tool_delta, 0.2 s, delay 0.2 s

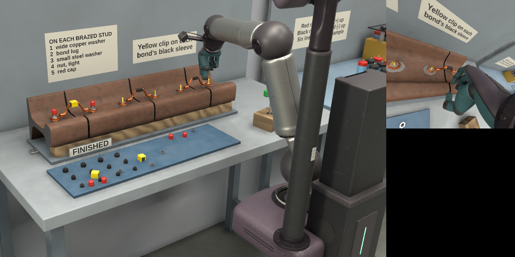R 59 575 1695, 0 100 0, -12 0 99, 13, tips 17 27 106, 17 67 108, 6 43 74, -10 40 66, -21 39 59. Base. Camera 1539, 2 41 91, 100 -4 0

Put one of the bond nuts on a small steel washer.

R532407554500500502501t501500500i500500500m500500500r500499500l500500499 B500500500
